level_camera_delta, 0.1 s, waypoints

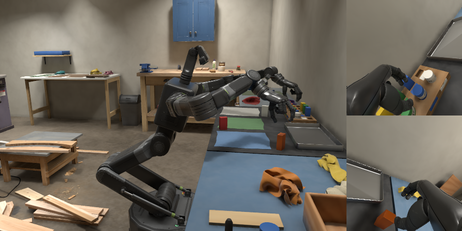R 470 321 1226, 20 97 -16, 74 -26 -62, 52, tips 15 13 124, 23 81 126, 6 80 125, -10 40 66, -21 39 60. L 720 339 1746, 20 96 -17, -73 27 63, 41, tips 15 -19 124, 24 -75 125, 7 -75 125, -10 -40 66, -21 -39 60. Base. Camera 459, 0 24 97, 100 2 0

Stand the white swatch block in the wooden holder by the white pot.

R500499500500500500501t500499500i500500500m500500500r500500500l501500500 L483500511499520500501t500501500i500499500m500500500r500500500l499500499 B500500500
